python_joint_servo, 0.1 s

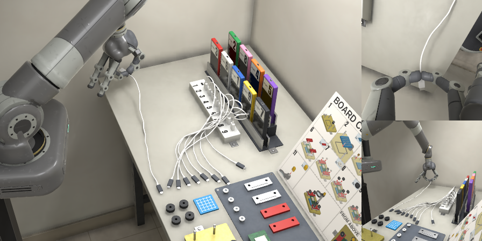R joints -30 57 50 99 133 -61 93, 320 529 70, 12 3 -99, -82 -55 -12, 0, tips 0 -12 158, 30 126 156, 0 7 161, -30 126 156. Torso joints 843. Base. Camera 361 -1024 1251, 7 74 -67, 100 -9 1
arm.servo_j([-0.529, 0.998, 0.876, 1.721, 2.319, -1.071, 1.615])
arm.gripper.move(0.000)
arm.move_thumb(0.000, -0.012, 0.158)
arm.move_index(0.030, 0.126, 0.156)
arm.move_middle(0.000, 0.007, 0.161)
arm.move_ring(-0.030, 0.126, 0.156)
torso.move(0.843)
base.move(0.000, 0.000, 0.000)

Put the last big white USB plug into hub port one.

arm.servo_j([-0.569, 0.961, 0.833, 1.707, 2.271, -1.133, 1.592])
arm.move_thumb(0.000, 0.008, 0.144)
arm.move_index(0.030, 0.126, 0.155)
arm.move_middle(0.000, -0.024, 0.135)
